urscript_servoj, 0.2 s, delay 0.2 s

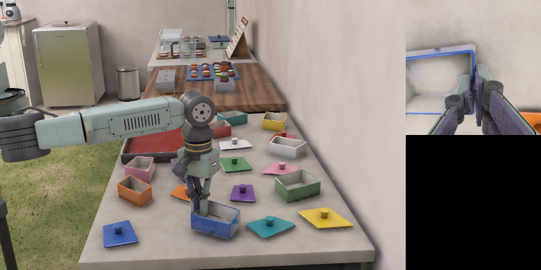R joints 71 105 -89 85 -75 92 144, 729 -261 870, 0 1 -100, -77 64 0, 3. Torso joints 582. Base. Camera 662 -1219 1409, 8 93 -35, 99 -9 -4
servoj([1.2426, 1.8332, -1.5583, 1.4842, -1.3036, 1.6032, 2.5152])
rq_move(248)
set_torso([0.582])
set_base([0.000, 0.000, 0.0000])

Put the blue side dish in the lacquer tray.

servoj([1.2622, 1.8763, -1.4384, 1.6224, -1.2541, 1.6776, 2.3719])
rq_move(255)
